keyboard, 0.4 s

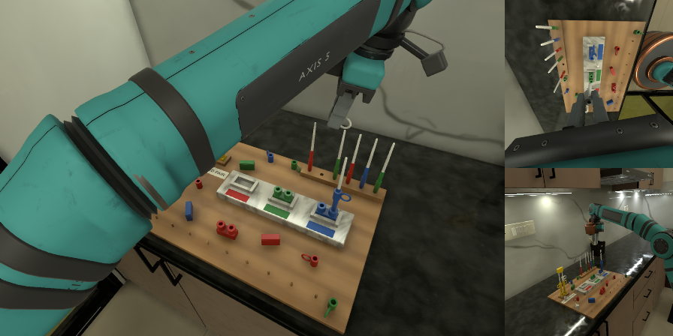R 122 300 397, -20 98 6, -26 1 -97, 14. Camera 587, -4 72 69, 100 6 0

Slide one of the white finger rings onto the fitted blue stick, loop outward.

> d12 f36 s20 q2 x14
